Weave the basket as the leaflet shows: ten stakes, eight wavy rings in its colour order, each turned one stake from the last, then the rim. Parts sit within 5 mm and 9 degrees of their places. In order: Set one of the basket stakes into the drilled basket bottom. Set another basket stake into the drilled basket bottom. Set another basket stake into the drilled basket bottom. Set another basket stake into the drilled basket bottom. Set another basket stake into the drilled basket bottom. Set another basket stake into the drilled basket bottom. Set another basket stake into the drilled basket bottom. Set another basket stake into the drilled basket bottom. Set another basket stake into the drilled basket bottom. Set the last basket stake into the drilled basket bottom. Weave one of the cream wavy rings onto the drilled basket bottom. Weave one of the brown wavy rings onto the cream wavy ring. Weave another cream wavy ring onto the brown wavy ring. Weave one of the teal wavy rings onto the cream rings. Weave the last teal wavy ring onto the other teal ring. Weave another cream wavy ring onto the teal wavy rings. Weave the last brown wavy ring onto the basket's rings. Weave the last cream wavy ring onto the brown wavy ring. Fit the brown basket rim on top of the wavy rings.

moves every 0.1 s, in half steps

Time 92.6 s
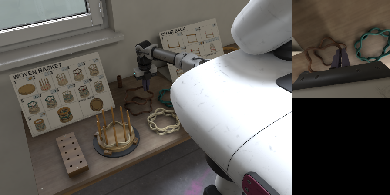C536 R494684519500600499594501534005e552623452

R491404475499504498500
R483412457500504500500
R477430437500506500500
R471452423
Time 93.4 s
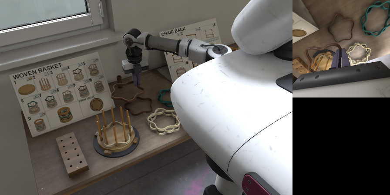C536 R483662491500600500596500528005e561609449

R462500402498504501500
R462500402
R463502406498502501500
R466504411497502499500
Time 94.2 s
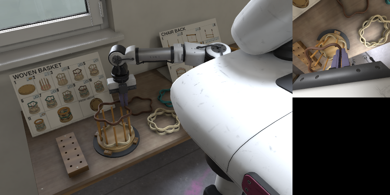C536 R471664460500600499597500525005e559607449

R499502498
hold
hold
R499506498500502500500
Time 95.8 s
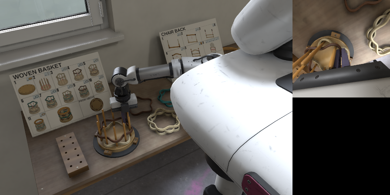C536 R470688460500600498597500523005e558618451

hold
R500500500
hold
R500500500500500500518
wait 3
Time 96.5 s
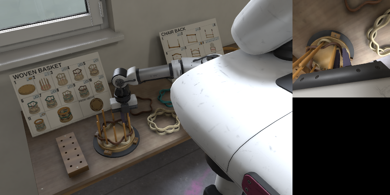C536 R470688460500600498597500523017e558619451

hold
hold
R500496500
R500478500
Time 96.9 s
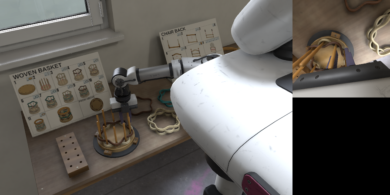C536 R470688460500600498597500523023e558618451

R500456500
R500428500
R500410500
R503406501500496500500
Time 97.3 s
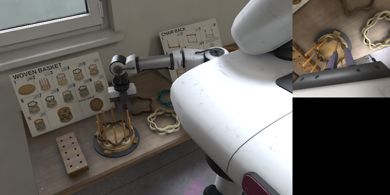C536 R471671460500600499597500524023e559611450

R510416501500490500500
R529442507500484500500
R550468511500478500500
R574488518499472498500
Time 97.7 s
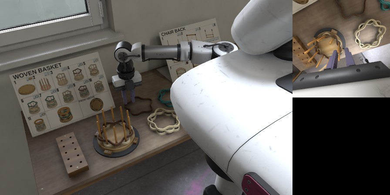C536 R476661461500600499594501534023e565606448

R589502519499470498500
R584524519500466500500
R571546516500464500500
R552570512499464498500
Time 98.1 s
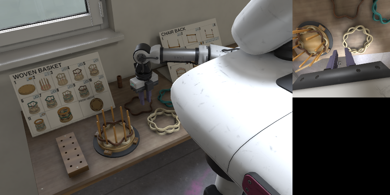C536 R495667465500600499581501559023e581610445

R534586508499466498500
R518592504500470500500
R508590502500476500500
R502572499500484500500
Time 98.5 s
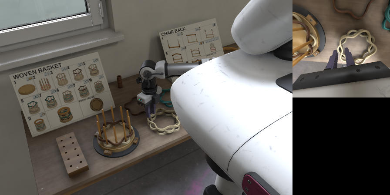C536 R499686466500600498567501574023e585620445

R500548500500492500500
R500524500500496500500
hold
hold
hold
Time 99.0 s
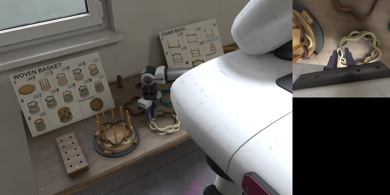C536 R499691466500600498565501576023e585623445

R502510499
R502522499
R500526500
R500524500
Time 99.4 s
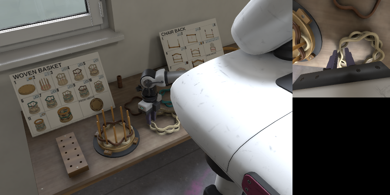C536 R499695466500600498565501576023e585625445

R500514500
hold
hold
R500500500500502500477
hold
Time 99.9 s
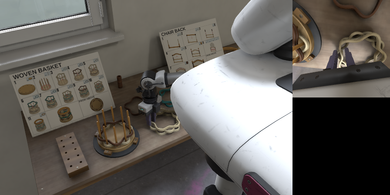C536 R499696466500600498565501576023e585626445

R500500500500500500500
hold
hold
hold
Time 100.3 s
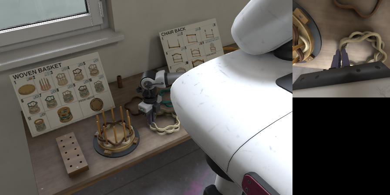C536 R499696466500600498565501576006e585626445

hold
hold
R500496500
R500480500
R500458500
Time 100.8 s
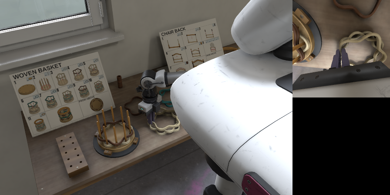C536 R499694466500600499565501576005e585625445

R500430500500502500500
R496410497500504500500
R485400494500504500500
R471402489500504500500
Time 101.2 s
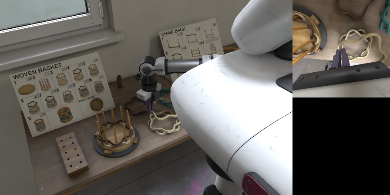C536 R498677465500600499567501574005e584616445

R448416481500506500500
R428434474500506500500
R413460468499504498500
R404480464500504500500
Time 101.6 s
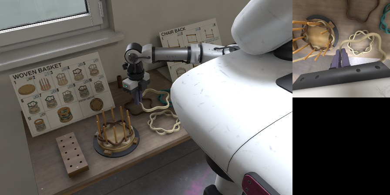C536 R484662460500600499570501572005e571608447

R401492462500504500500
R401498462501504502500
R401500462501504502500
R401500462501504502500
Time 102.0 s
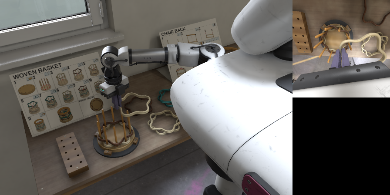C536 R462661452500600499572501570005e551607449

R406502463500504500500
R415504467
R439512477501502502500
R464518485
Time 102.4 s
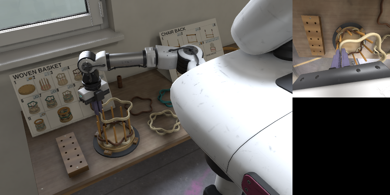C536 R445662445501600499573500568005e533607448

R485514494
hold
hold
hold
R501506502
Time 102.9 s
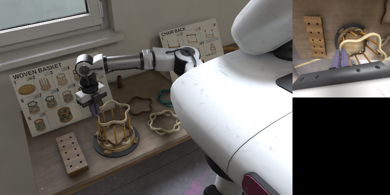C536 R443664445500600499573501568005e532608448

R501514502500498500500
R502522499
R502524499
R500528500
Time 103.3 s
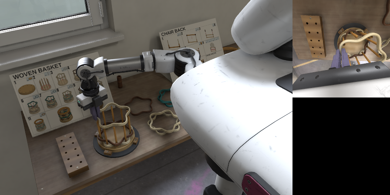C536 R443668445500600499573501568005e532610448

R500534500
R500548500
R500562500
R500564500
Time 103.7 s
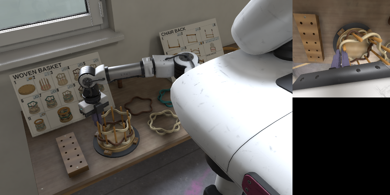C536 R443678445500600499573501568005e532615449

R500556500
R502542499
R500528500
R500514500
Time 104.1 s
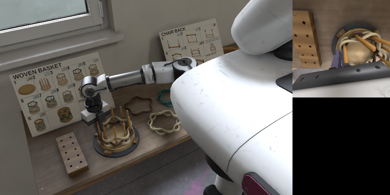C536 R443688445500600499573501568005e531620449

hold
hold
R500498500500500500518
hold
hold
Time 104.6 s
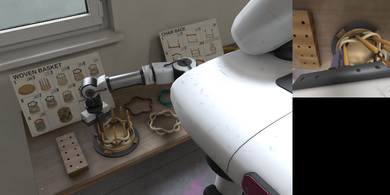C536 R443688445500600499573501568013e531620449

hold
R500496500
R500480500
R500458500
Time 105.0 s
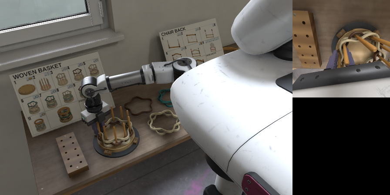C536 R443687445500600499573501568023e532619449

R500430500
R500410500
R501406502500502500500
R506416506500504500500
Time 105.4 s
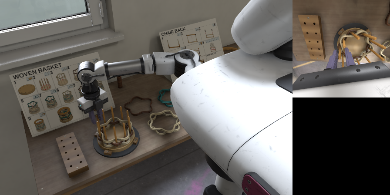C536 R443669445500600499573501568023e532611448

R516440521500506500500
R530466538499508498500
R547486559499508498500
R561496572500510500500
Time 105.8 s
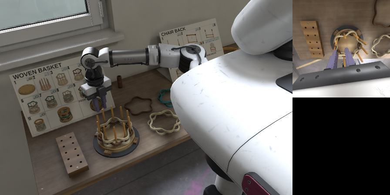C536 R449660452500600499577501564023e538607448

R567500579500510500500
R568502581500510500500
R566502582500510500500
R568500581500512500500
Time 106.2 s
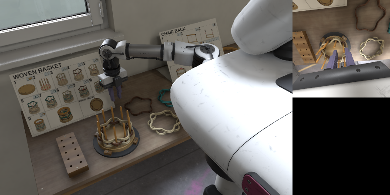C536 R464660469500600498581501558023e551608450

R568500581501512497500
R569500583501510497500
R567500584502510499500
R569500583500512500500
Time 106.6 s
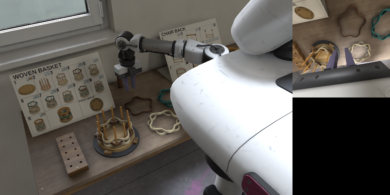C536 R478660487500600498586501551023e559608449

R568500581500512500500
R568500581502510499500
R568500581502510499500
R568500581502510499500
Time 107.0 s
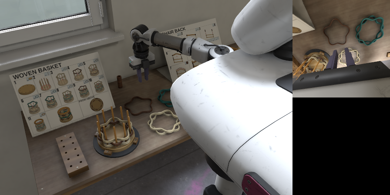C536 R493661504500600498590501544023e563610449

R566508582502512499500
R564518579500512500500
R558540571500514500500
R549560560502514499500
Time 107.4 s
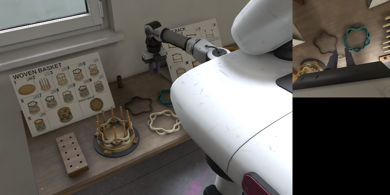C536 R507665520500600498593501536023e561613450

R532578542502512499500
R519588526502512499500
R509592511502512499500
R505588504502510499500
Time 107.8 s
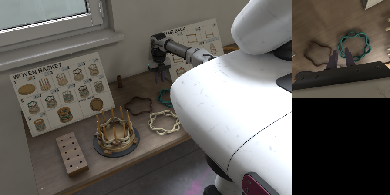C536 R513683527500600498596500527023e559622451

R500570500
R498548501500502500500
R498524501
hold
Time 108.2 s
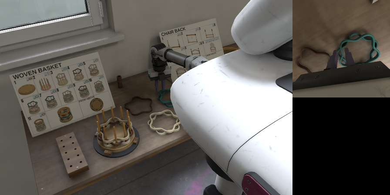C536 R512694527500600498597500524023e558628451

hold
hold
R502512495500502500500
R501524490
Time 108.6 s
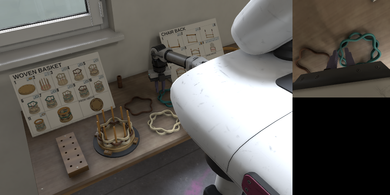C536 R513696526500600498597500524023e559628451

R502530492500502500500
R501526497
R500516500
hold
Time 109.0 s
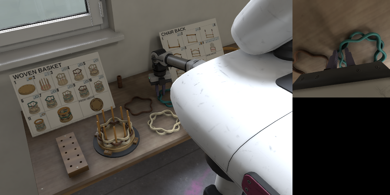C536 R513700525500600498597500523023e560631451

hold
hold
R500500500500500500477
hold
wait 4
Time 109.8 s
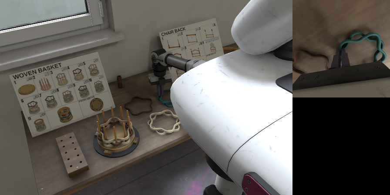C536 R513700525500600498597500523005e560631451

hold
hold
R500490500
R500470500
R500444500
